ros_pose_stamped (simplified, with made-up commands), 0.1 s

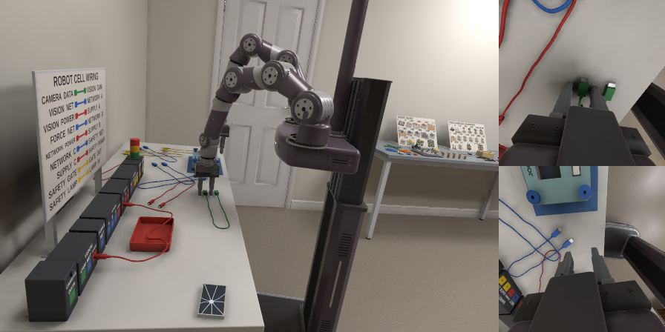R 408 -248 942, 1 0 -100, -95 -32 -1, 36. L 408 -47 813, 0 0 -100, -95 -32 0, 35. Base. Camera 197 1166 1322, 3 -96 -29, -99 -7 12
right_pose: {position: {x: 0.4077, y: -0.2477, z: 0.9421}, orientation: {x: -0.811, y: 0.585, z: -0.005, w: 0.003}}
right_gripper: {position: 0.0363}
left_pose: {position: {x: 0.4078, y: -0.0467, z: 0.8125}, orientation: {x: 0.812, y: -0.584, z: -0.001, w: 0.002}}
left_gripper: {position: 0.0355}
base: {forward: 0.0000, left: 0.0000, turn_left: 0.000}

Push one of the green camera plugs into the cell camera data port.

left_pose: {position: {x: 0.4080, y: -0.0469, z: 0.8126}, orientation: {x: 0.812, y: -0.584, z: -0.001, w: 0.002}}
left_gripper: {position: 0.0005}
base: {forward: 0.0000, left: 0.0001, turn_left: 0.000}
